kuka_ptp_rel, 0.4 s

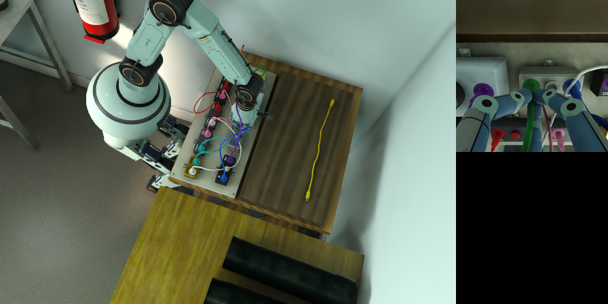R joints 6 4 122 2 42 113, 359 -37 870, 1 1 -100, -51 -86 -1, 4, tips 0 -9 146, 7 7 149, -8 8 148. Torso joints 156. Base. Camera 441 -784 2196, -7 43 -90, 95 31 8

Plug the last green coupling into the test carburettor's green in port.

PTP_REL {A1 -0.06, A2 0.00, A3 -0.01, A4 -0.04, A5 0.00, A6 0.09}
GRIP(4.7)
SET_thumb({thumb_x 0.0, thumb_y -1.1, thumb_z 0.1})
SET_index({index_x -1.8, index_y -3.0, index_z -1.2})
SET_middle({middle_x 4.9, middle_y -7.9, middle_z -5.6})
SET_base({forward -0.3, left -0.4, turn_left -0.05})
